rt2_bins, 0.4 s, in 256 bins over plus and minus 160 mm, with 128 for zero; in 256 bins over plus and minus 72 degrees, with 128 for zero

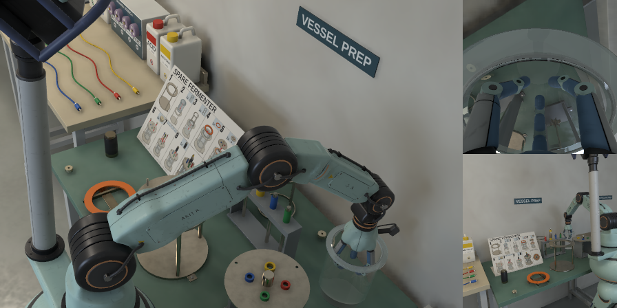R 610 -151 906, 0 -2 -100, -81 -59 1, 34, tips 0 -27 146, 22 12 146, -20 11 146. Base. Camera -243 -689 2036, 47 61 -65, 83 -55 8

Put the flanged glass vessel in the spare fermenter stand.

0 125 129 177 128 129 136 70 128 127 128 127 129 128 128 128 128 128 128 128
